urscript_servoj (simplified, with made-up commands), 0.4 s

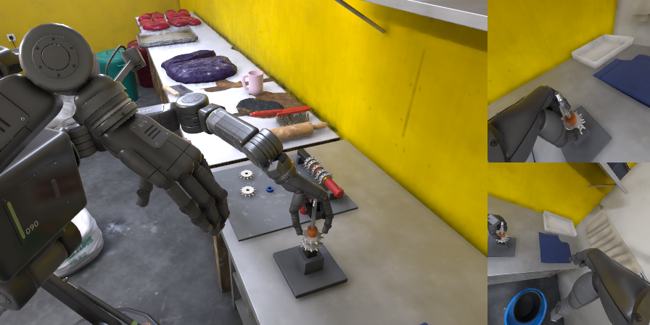R joints 131 24 -80 68 -95 98 -136, 550 -132 424, 0 0 -100, 100 0 0, 96, tips 15 -12 123, 21 106 124, 4 106 125, -13 107 122, -28 104 102. L joints 102 32 -92 70 69 -58 72, 705 161 145, 14 -35 -93, -94 -33 -2, 27, tips 15 -18 124, 16 -76 126, 7 -43 72, -10 -41 64, -22 -40 58. Torso joints 240. Base. Camera 750 -445 731, -27 79 -55, 95 30 -4
right: servoj([2.2828, 0.4220, -1.3985, 1.1883, -1.6519, 1.7115, -2.3811])
right: rq_move(0)
right: set_thumb([0.015, -0.012, 0.123])
right: set_index([0.021, 0.106, 0.124])
right: set_middle([0.004, 0.106, 0.125])
right: set_ring([-0.013, 0.107, 0.122])
right: set_little([-0.028, 0.104, 0.102])
left: servoj([1.7775, 0.5554, -1.6035, 1.2253, 1.2093, -1.0062, 1.2568])
left: rq_move(183)
left: set_thumb([0.015, -0.018, 0.124])
left: set_index([0.016, -0.076, 0.126])
left: set_middle([0.007, -0.043, 0.072])
left: set_ring([-0.010, -0.041, 0.064])
left: set_little([-0.022, -0.040, 0.058])
set_torso([0.240])
set_base([0.000, 0.000, 0.0000])

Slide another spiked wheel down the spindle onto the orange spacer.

left: servoj([1.7956, 0.5761, -1.5905, 1.2366, 1.2267, -1.0274, 1.2355])
left: rq_move(181)
left: set_thumb([0.015, -0.017, 0.124])
left: set_index([0.015, -0.077, 0.126])
left: set_middle([0.007, -0.043, 0.074])
left: set_ring([-0.010, -0.041, 0.066])
left: set_little([-0.021, -0.039, 0.059])
set_base([0.000, 0.000, 0.0004])
